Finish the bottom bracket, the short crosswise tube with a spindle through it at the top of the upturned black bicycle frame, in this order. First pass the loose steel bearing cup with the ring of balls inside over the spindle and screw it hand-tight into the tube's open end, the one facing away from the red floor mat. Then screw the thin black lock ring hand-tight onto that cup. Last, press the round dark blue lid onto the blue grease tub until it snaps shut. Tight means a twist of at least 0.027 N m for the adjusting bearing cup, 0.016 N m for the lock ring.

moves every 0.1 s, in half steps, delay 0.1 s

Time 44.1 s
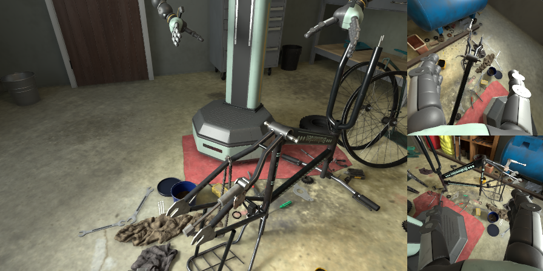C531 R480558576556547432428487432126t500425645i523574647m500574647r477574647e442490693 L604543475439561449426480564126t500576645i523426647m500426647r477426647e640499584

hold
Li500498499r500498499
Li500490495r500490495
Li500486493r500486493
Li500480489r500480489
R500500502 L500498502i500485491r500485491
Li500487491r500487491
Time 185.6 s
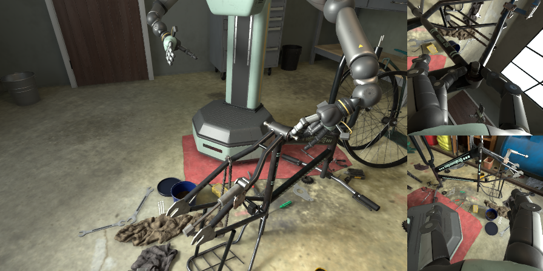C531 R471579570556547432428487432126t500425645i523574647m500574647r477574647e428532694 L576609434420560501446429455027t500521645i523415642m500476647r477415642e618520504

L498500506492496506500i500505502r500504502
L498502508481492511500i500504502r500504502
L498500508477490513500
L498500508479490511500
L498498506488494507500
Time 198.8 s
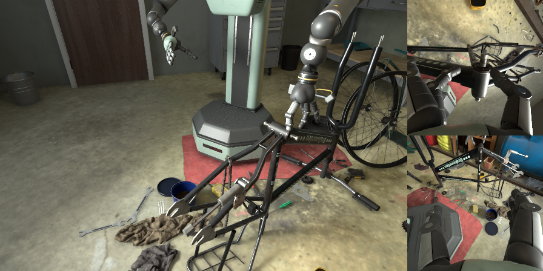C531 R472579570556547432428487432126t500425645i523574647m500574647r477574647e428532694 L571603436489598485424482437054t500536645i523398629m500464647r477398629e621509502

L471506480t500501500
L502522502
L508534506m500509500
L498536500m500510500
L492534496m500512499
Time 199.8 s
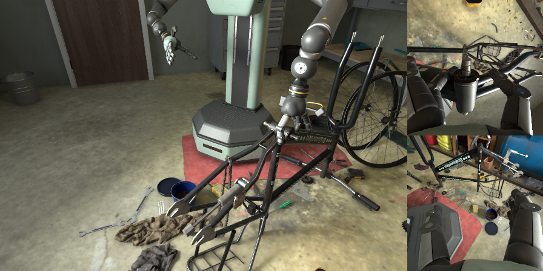C531 R471579570556547432428487432126t500425645i523574647m500574647r477574647e428532694 L568612434490598485424483437058t500537644i523398629m500461647r477398629e615514501

L509500511m500515498
L534510532e543490517
L542506537m500512498
L523488519m500499500
L508472506m500492501
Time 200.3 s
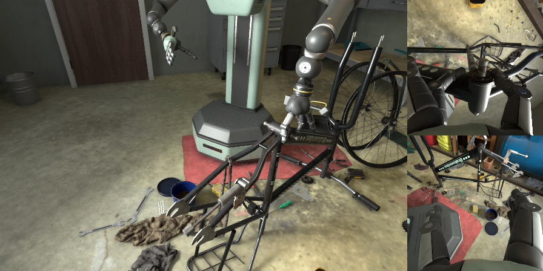C531 R471579570556547432428487432126t500425645i523574647m500574647r477574647e428532694 L574612438489598485424482437050t500542645i523398629m500474645r477398629e622511503

L508464506t500495500m500490502
L517464513t500494500
L525468520
L498472500t500492500m500498500
L446476457t500492500
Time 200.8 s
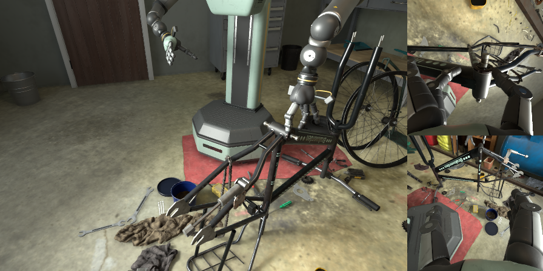C531 R472579570556547432428487432126t500425645i523574647m500574647r477574647e428532693 L576604440490598485424482437057t500539645i523398629m500465647r477398629e626508505

L433486446t500495500
L471506478t500501500
L502522502m500505500
L508534506m500509500
L500536500m500509500
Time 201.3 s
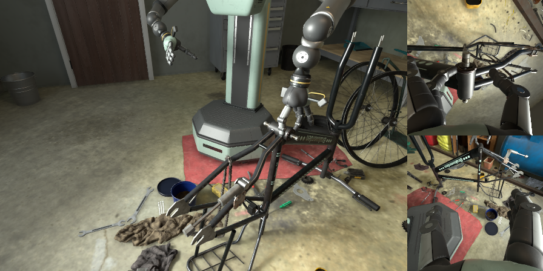C531 R471579570556547432428487432126t500425645i523574647m500574647r477574647e428532694 L569606434490598486424483437061t500537645i523398629m500458647r477398629e617511501

L494534496m500511500
L506530506m500512499
L534526530m500513499
L544512537m500510499
L523486519m500500501
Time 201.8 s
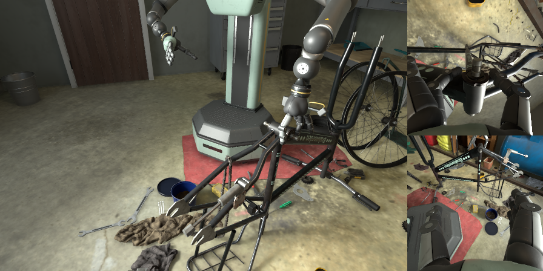C531 R471579570556547432428487432126t500425645i523574647m500574647r477574647e428532694 L573613438490598485424482437052t500540645i523398629m500469646r477398629e621512503

L508470506m500495501
L508462506t500495499
L513464513t500494499
L523468519t500494499
L498474500t500493499
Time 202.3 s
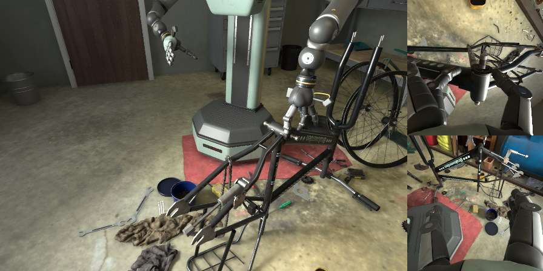C531 R471579570556547432428487432126t500425645i523574647m500574647r477574647e428532693 L576605440490598485424482437058t500541645i523398629m500465647r477398629e627508505

L446476457
L431486446t500497500
L469506478t500501501
L502522502
L506534506t500502500m500509499
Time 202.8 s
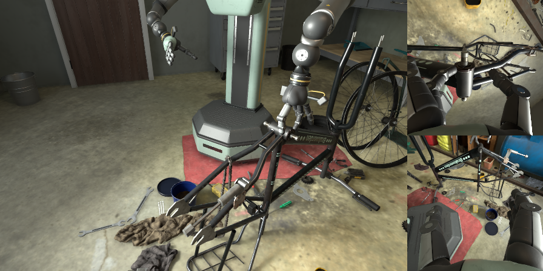C531 R471579570556547432428487432126t500425645i523574647m500574647r477574647e428532693 L569604434490598486424483437062t500537645i523398629m500457647r477398629e617510501

L500536500t500501500m500510500
L492534496m500512500
L490522493m500513499
Lm500514499
L496498498m500514498
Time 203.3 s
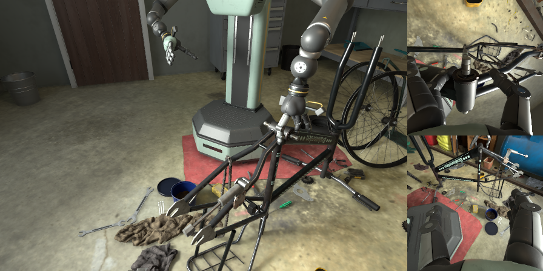C531 R471579570556547432428487432126t500425645i523574647m500574647r477574647e428532694 L568612434490598486424483437061t500537645i523398629m500459647r477398629e614513500

Lm500515498
Lm500515498
L508500508m500515498
L532510530m500516498
L542508537
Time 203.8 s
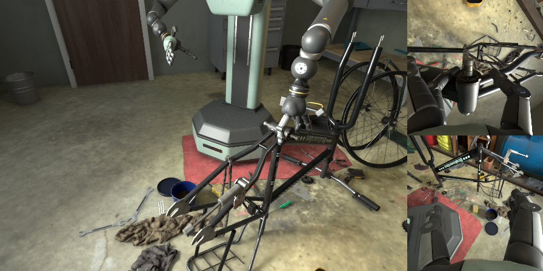C531 R471579570556547432428487432126t500425645i523574647m500574647r477574647e428532694 L571613436490598485424482437049t500537645i523398629m500470646r477398629e618513502

L527490524m500501500
L508472508m500492501
L508464506m500490501
L510468509t500495499m500492501
Lt500494499
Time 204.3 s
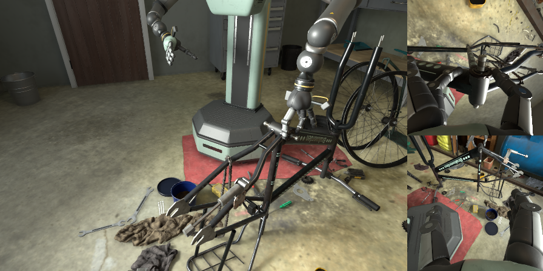C531 R471579570556547432428487432126t500425645i523574647m500574647r477574647e428532693 L574607439490598485424482437058t500542645i523398629m500466646r477398629e624510504

Lt500493499
L504500502t500493499
Lt500492499
L508496506
L519486517t500492499
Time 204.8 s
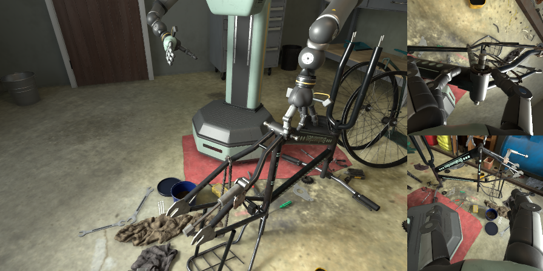C531 R471579570556547432428487432126t500425645i523574647m500574647r477574647e428532694 L575606439489598485424482437058t500540645i523398629m500464646r477398629e625510505

L504478502t500491499
L456476461
L431484446t500495500
L465504476t500502501
L500520502t500505501
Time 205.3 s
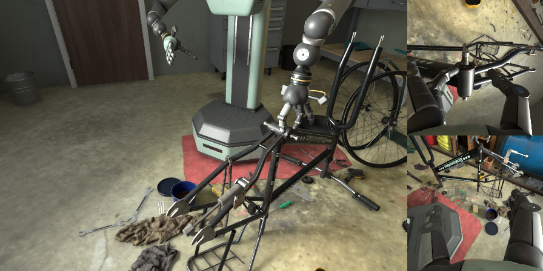C531 R471579570556547432428487432126t500425645i523574647m500574647r477574647e428532693 L567602433490598486424483437058t500533644i523398629m500457647r477398629e618510501

L508534506m500509500
L502536502m500509500
L492532496m500510500
L490524493m500511500
Lm500512500
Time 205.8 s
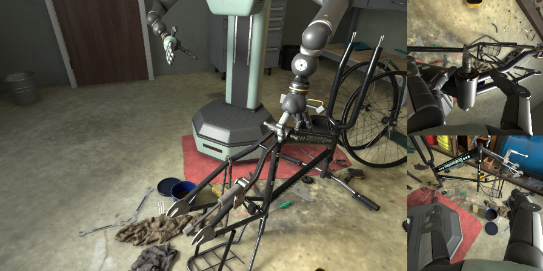C531 R471579570556547432428487432126t500425645i523574647m500574647r477574647e428532694 L568611434490598486424483437061t500537645i523398629m500458647r477398629e614514501

L496500500m500513499
Lm500513499
Lm500513499
L506500506m500513499
L529510526m500513498
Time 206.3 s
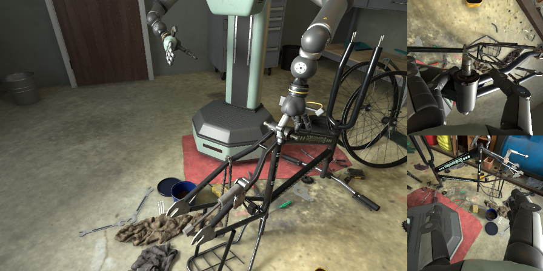C531 R471579570556547432428487432126t500425645i523574647m500574647r477574647e428532693 L569612434490598485424483437056t500537645i523398629m500464647r477398629e616514501

L542510537m500511498
L531492524m500501500
L508472508m500493501
L506464506m500491501
L508468508t500495499
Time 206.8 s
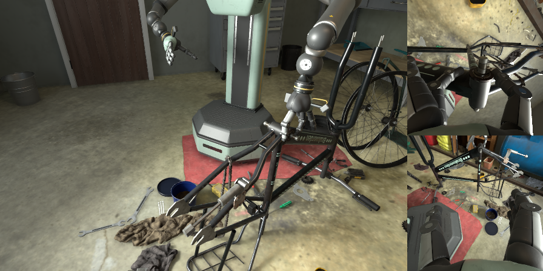C531 R471579570556547432428487432126t500425645i523574647m500574647r477574647e428532694 L573610439490598485424482437054t500541645i523398629m500469646r477398629e623512504

L510482507t500494499
L504492502t500493499
hold
L502500502t500493499
L508496506t500493499
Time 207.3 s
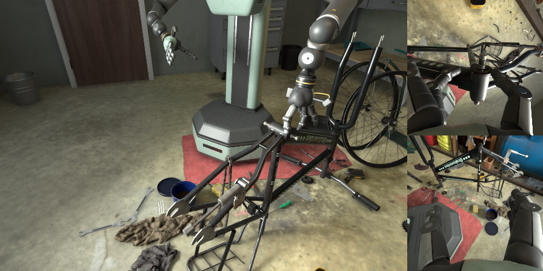C531 R471579570556547432428487432126t500425645i523574647m500574647r477574647e428532693 L574607439489598485424482437057t500540645i523398629m500465646r477398629e625510505

L517486515
L506478504t500493499
L460476466t500492499e448500471
L431482444t500495500e414506457
L460502472t500501501
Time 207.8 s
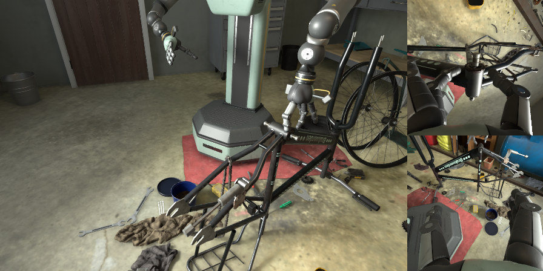C531 R472579570556547432428487432126t500425645i523574647m500574647r477574647e428532693 L570602435489598485424482437051t500534644i523398629m500465646r477398629e623509503

L498520500t500504501
L508534506m500508500
L500536502m500508501
L490534497m500510500
L490526493t500501500m500512500
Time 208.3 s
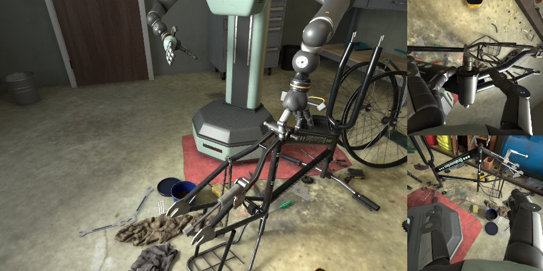C531 R471579570556547432428487432126t500425645i523574647m500574647r477574647e428532694 L569610434491599486424484437062t500537645i523398629m500456647r477398629e615512501

L492514496m500514500
Lm500515499
Lm500514499
Lm500514499
L506500506m500515498
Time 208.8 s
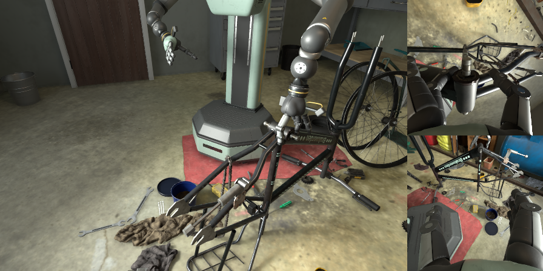C531 R471579570556547432428487432126t500425645i523574647m500574647r477574647e428532694 L568612434490598486424483437059t500537645i523398629m500460647r477398629e614513500

L528510528
L542510539m500512498
L529492524m500501500
L508472508m500493501
L506464506m500491501
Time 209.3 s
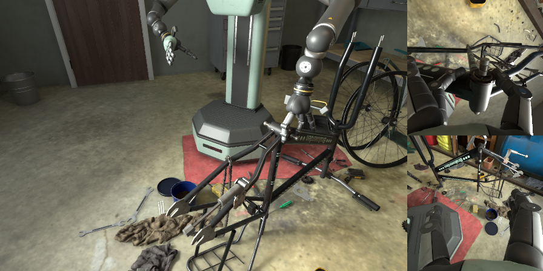C531 R471579570556547432428487432126t500425645i523574647m500574647r477574647e428532694 L573611439490598485424482437052t500542645i523398629m500472646r477398629e623512504

L510466509t500494499
L510480507m500496500
Lt500493499
Lt500492499
hold
L502498500t500491499
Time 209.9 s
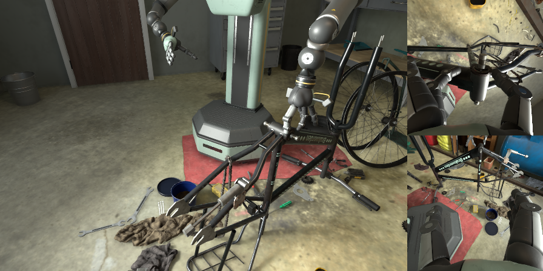C531 R471579570556547432428487432126t500425645i523574647m500574647r477574647e428532693 L574607439489598485424482437058t500541645i523398629m500465646r477398629e625510504

L500496492
L503500486t500491499
L511514481
L519522481
L521518487t500500501
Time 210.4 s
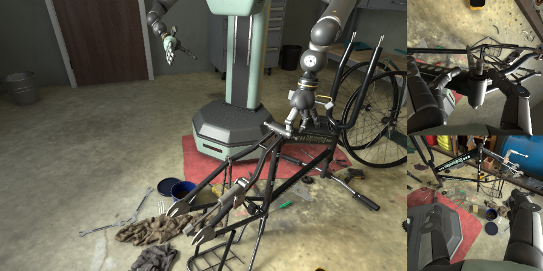C531 R471579570556547432428487432126t500425645i523574647m500574647r477574647e428532693 L577609435490598485424483437050t500532644i523398629m500465646r477398629e622511503

L516510493t500504501
Lt500505501
Lt500504500
Lt500503500
hold
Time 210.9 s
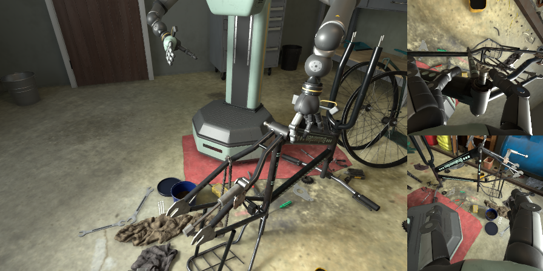C531 R471579570556547432428487432126t500425645i523574647m500574647r477574647e428532694 L578611434490598485424482437054t500537645i523398629m500465646r477398629e622512503

L502498502
L508498506
L510498509
hold
hold
hold
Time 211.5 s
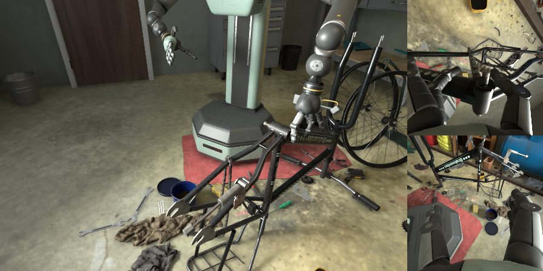C531 R471579570556547432428487432126t500425645i523574647m500574647r477574647e428532693 L580611435490598485424483437055t500538645i523398629m500465646r477398629e623511504

Ri500504499r500504499
Ri500512494r500512494
Ri500518490r500518490
Ri500517490r500517490
Ri500514491r500514491
Ri500511492r500511492
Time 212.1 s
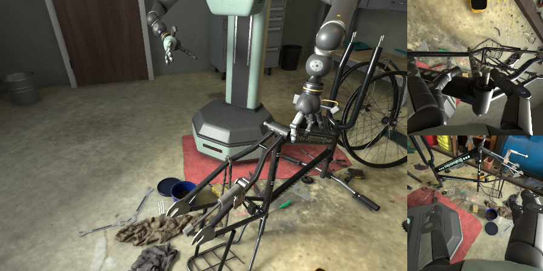C531 R471579570556547432428487432126t500425645i523590639m500574647r477590639e428532693 L580611435490598485424483437055t500538645i523398629m500465646r477398629e623511504

Ri500509493r500509493
hold
Rt500501500m500499500
R496504496491492515500t500505500m500496500 L492482498
R489512487482482533500t500508500m500492500 L482458493498500498500
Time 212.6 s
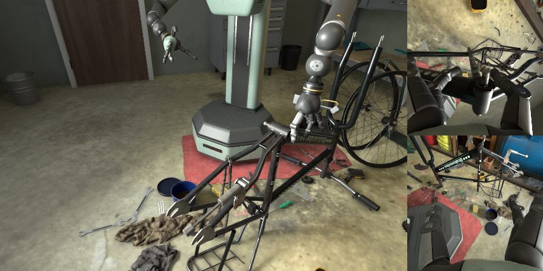C531 R471579570556547432429485431126t500425645i523602630m500573647r477602630e428533693 L580610435490598485424483437055t500538645i523398629m500465646r477398629e623511504

R483518481475472549500t500510500m500490500 L476430499492500496500
R479522479468466560500t500511500m500490500 L473410512486500495500
R479524479466462566500t500509500m500490500 L462422540485508491500
R479524477466462568500t500507499m500490499 L444448565487520485500
R477524475464462568500t500506499m500489499 L429474578489526483500
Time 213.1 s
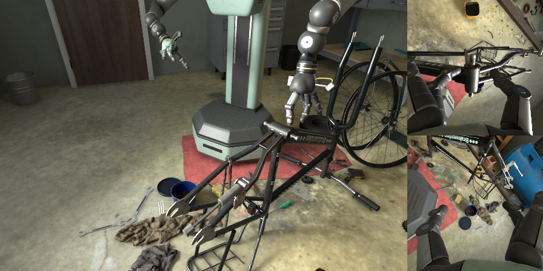C531 R466585564549556433471438427101t500439646i523602629m500558647r477602629e424536686 L571592439495597476420481442055t500538645i523398629m500465646r477398629e627505505

R477526475464462566500t500506500m500489500 L425490582491530481500
R479526477468460566500t500507500m500489498 L425496584493530482500e459502478
R479524477470458566500t500508500m500489493 L425496586493530484500e446488471
R479524477474454565500t500509500m500489489 L425488584497524488500e438474466
R479524475480452565500t500509498m500489486 L425478582502518492500e430466466
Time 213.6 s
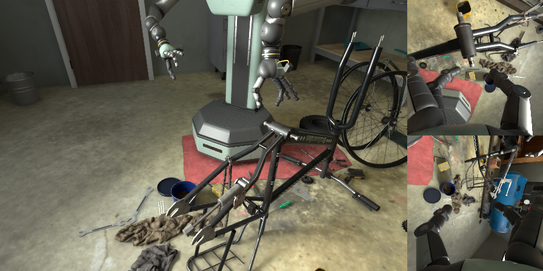C531 R460592557537562431542422452075t500448645i523602629m500540642r477602629e423539680 L551589462502595468406491468055t500538645i523398629m500465646r477398629e616503499

R479524475482452565500t500509495m500490490 L430462570510506503500e442452472
R479524475482450565500t500509492m500490495 L432446562519494513500e457442481
R479524475484450565500t500509490m500490499 L439430552529482522500e485434491
R479522475484450565500t500509488m500495500 L445420543536472530500e506432502
R479524475484448565500t500510491m500495500 L450416535540466534500e523440509
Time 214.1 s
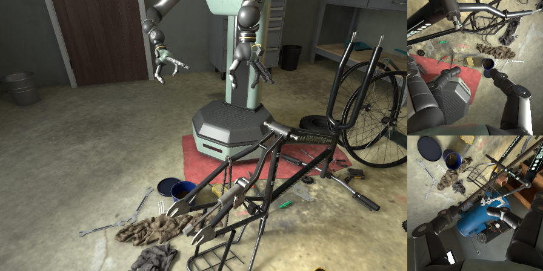C531 R454599549527571435592461496044t500462637i523602629m500524631r477602629e421542670 L532576479493598482408487463055t500538645i523398629m500465646r477398629e608487495

R481524477486448563500t500509494m500495500 L452416531542464537500
R479522475488444561500t500507498m500496500 L450414529542464539500
R479524475494442560500t500506500 L452416529540464536500
R477526475496438560500t500506501 L452414531540462536500
R479524475499438556500t500505501 L452416531540464538500
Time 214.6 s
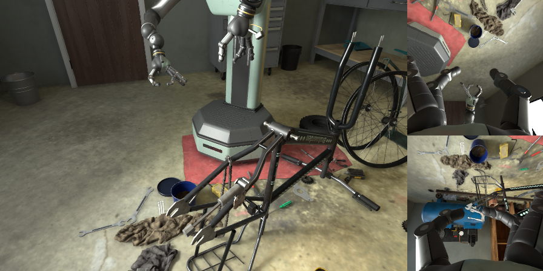C531 R448606542517577439586518547028t500474629i523602629m500519631r477602629e418544659 L518553488462592510433481428055t500538645i523398629m500465646r477398629e618483499

R479524475501440556500t500504500 L454418531540464538500
R480522473501438558500t500500499m500498499 L454418533540464536500
R479524475501438556500t500503497i500497503m500492496r500497503 L454418533540466536500
R479524475501438554500t500502500i500500499m500501500r500500499 L454422531538466536500
R479524475503436552500m500502501 L464436526530472530500
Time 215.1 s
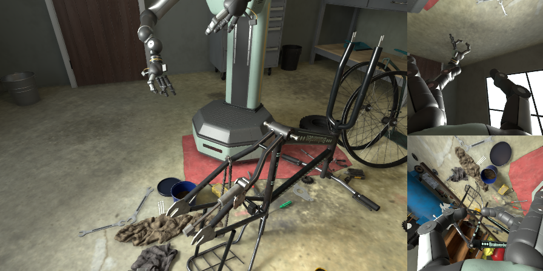C531 R443613535508583445535549580022t500477628i523602630m500517630r477602630e416544648 L506533496432571521463493407055t500538645i523398629m500465646r477398629e627487503

R479524475507432551500 L475454521523480521500
R477524475509430547500i500504496r500504496 L485474511513488513500
R478524473511430543500i500504496r500504496
R479524475514432541500 L500498502
R481524475513430543500
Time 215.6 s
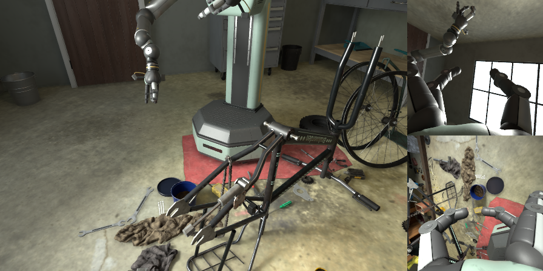C531 R436620528501589454458542580022t500479629i523599632m500519630r477599632e415541634 L499522500418554520480505402055t500538645i523398629m500465646r477398629e632489506

R479522475513430543500
R479522475513430543500i500504496r500504496
R483520479512442537500e503476442
R487514485508456527500e499468450
R492506492505474514500i500504496r500504496e498474466
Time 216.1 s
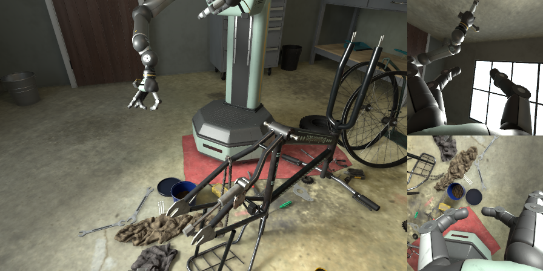C531 R431628521491593463407505535022t500479629i523598633m500519630r477598633e415533615 L499523500418554520480505402055t500538645i523398629m500465646r477398629e632489506

hold
hold
R500498502i500504496r500504496
hold
Lt500507501m500492501
Lt500528500m500472500
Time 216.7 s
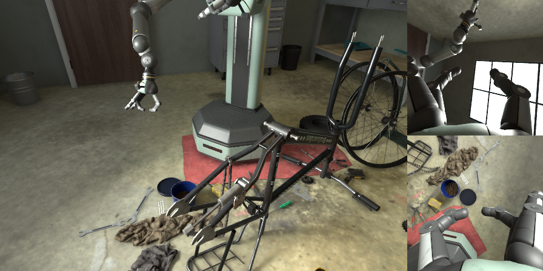C531 R430628520490593464404500528022t500479629i523598633m500519630r477598633e415532613 L499523500418554520480505402058t500539645i523398629m500463647r477398629e632489506

Ri500504496r500504496 Lt500549491m500450493
Lt500555481i500500499m500449485
Lt500543479m500459481
Rr500507494 Lt500525484
Ri500504496
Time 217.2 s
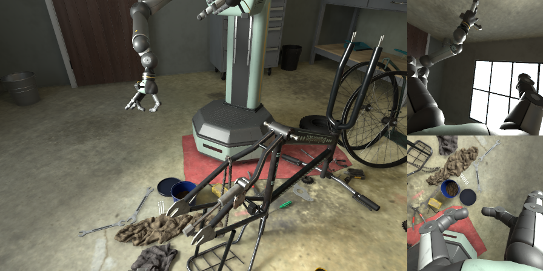C531 R430628520490593464404500528022t500479629i523598633m500519630r477599633e415532613 L499523500418554520480505402126t500594632i523398629m500402631r477398629e632489506

Rr500504496 Lt500509493
Lt500506494
R500502502 L500502502t500504496
R500506502i500504496r500504497e502508498 L500506502e498506498
R500514500r500504496e502516498 L500512502e498514498
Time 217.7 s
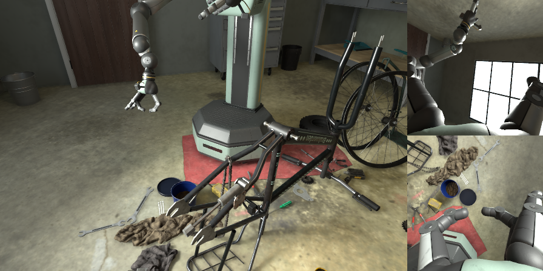C531 R430629520490593464404500528022t500479629i523597634m500519630r477600632e415532613 L499523500418554520479505402126t500602625i523399629m500399629r477398629e632490506

R500520500e500524496 L500520502e498522498
R500526500r500501499e500528498 L500526502e498528498
R500532502e500534498 L502532502e498534498
R500536502i500504497e502540498 L502536502e498540498
R500542502e502544498 L500544502e498544498
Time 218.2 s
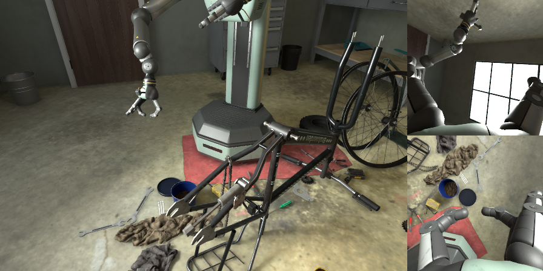C531 R430637520490593464404500528022t500479629i523597634m500519630r477603629e415541613 L499532500418554520479505402126t500602625i523399629m500399629r477398629e632498506

R500550502e504546496 L500550502e498546498
R502550500i500504496e504546496 L500548502e498544498
R502546500e502544496 L500544502e498544498
R500542502i500504497e502544498 L500542502e498544498
R500536502i500503498e500540500 L500538502e498540498
